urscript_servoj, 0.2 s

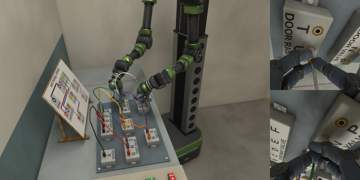R joints -36 13 76 -3 -30 -144, 553 174 73, 12 50 -86, -96 -15 -23, 0, tips 0 2 140, 12 -2 142, -12 1 143. L joints 22 -16 109 51 -62 147, 430 208 75, 12 -49 -86, 97 -12 20, 0, tips 0 5 143, 12 -13 147, -12 -7 147. Torso joints 723. Base. Camera 900 1154 822, -36 -76 -54, -89 46 -6
servoj([-0.6236, 0.2326, 1.3298, -0.0492, -0.5266, -2.5183]) # right
rq_move(255) # right
set_thumb([0.000, 0.002, 0.140]) # right
set_index([0.012, -0.002, 0.142]) # right
set_middle([-0.012, 0.001, 0.143]) # right
servoj([0.3888, -0.2809, 1.9022, 0.8869, -1.0898, 2.5626]) # left
rq_move(255) # left
set_thumb([0.000, 0.005, 0.143]) # left
set_index([0.012, -0.013, 0.147]) # left
set_middle([-0.012, -0.007, 0.147]) # left
set_torso([0.723])
set_base([0.000, 0.000, 0.0000])

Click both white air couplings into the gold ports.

servoj([-0.6219, 0.2371, 1.3149, -0.0490, -0.5176, -2.5227]) # right
set_thumb([0.000, 0.023, 0.126]) # right
set_index([0.012, -0.016, 0.133]) # right
set_middle([-0.012, -0.017, 0.133]) # right
servoj([0.3928, -0.2781, 1.8936, 0.9029, -1.0757, 2.5448]) # left
set_thumb([0.000, -0.021, 0.125]) # left
set_index([0.012, 0.017, 0.132]) # left
set_middle([-0.012, 0.019, 0.132]) # left
set_base([0.000, 0.000, -0.0001])
